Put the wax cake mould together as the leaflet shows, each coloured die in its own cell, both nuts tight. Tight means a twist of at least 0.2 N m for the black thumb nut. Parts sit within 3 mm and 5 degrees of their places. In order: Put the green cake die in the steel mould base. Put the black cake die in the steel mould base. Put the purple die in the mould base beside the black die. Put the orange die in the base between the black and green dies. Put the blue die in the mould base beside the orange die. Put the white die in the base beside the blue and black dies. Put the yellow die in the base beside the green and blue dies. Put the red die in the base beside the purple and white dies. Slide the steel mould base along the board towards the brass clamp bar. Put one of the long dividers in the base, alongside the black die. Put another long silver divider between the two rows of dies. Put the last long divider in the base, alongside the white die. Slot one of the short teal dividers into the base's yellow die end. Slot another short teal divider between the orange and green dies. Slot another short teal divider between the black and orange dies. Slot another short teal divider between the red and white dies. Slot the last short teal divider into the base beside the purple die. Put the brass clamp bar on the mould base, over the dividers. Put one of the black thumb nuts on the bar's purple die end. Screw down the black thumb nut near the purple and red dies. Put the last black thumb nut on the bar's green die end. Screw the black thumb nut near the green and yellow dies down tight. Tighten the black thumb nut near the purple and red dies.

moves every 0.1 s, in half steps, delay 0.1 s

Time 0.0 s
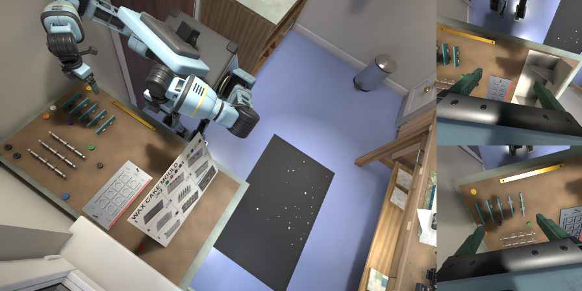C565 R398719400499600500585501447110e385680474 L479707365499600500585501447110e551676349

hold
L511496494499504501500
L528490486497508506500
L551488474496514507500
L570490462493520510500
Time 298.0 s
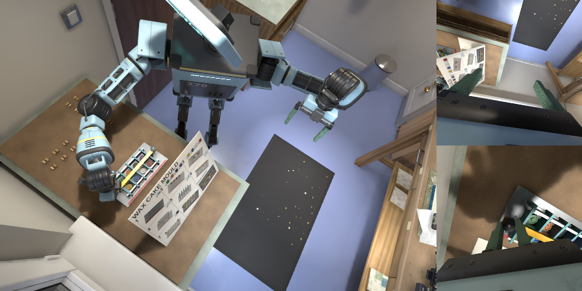C565 R433767300500600500486500599025e412721374 L606676343482594471585500448110e660680391

R500500500500518500500
R500500500500516500500
R500500500500512500500
hold
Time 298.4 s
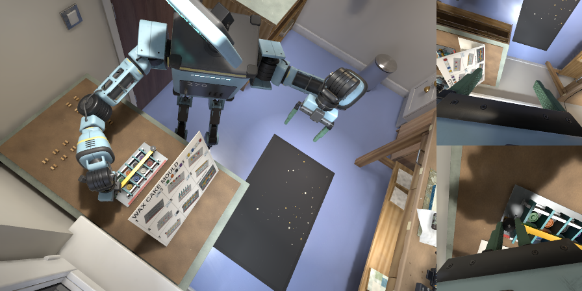C565 R433767300500600500497500600025e412721374 L606676343482594471585500448110e660680391

hold
R500500500500502500511
hold
hold
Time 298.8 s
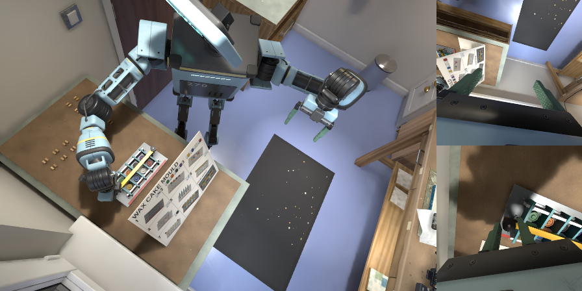C565 R433767300500600500498500600036e412721374 L606676343482594471585500448110e660680391

hold
R500496500
R501474501500498500500
R504454504500490500504
R512458516500462500500
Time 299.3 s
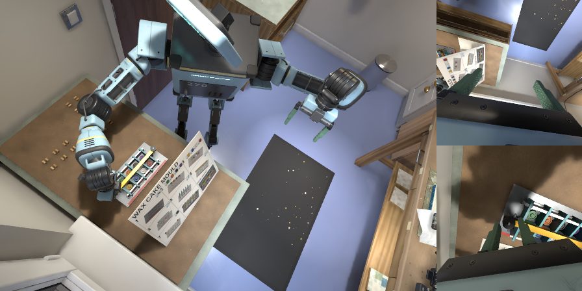C565 R434763300500600500497500600037e412721374 L606676343482594471585500448110e660680391

R519476530500434500500
R522490539500420500500
R525498538500416500500
R526502540500416500500
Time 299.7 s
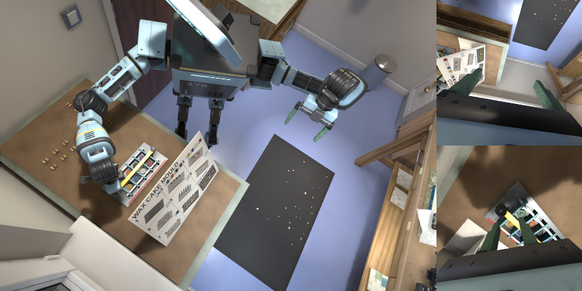C565 R438758307500600500450500586040e408718376 L606676343482594471585500448110e660680391

R526500540500418500500
R525500538500418500500
R525500538500416500500
R526500537501416499500
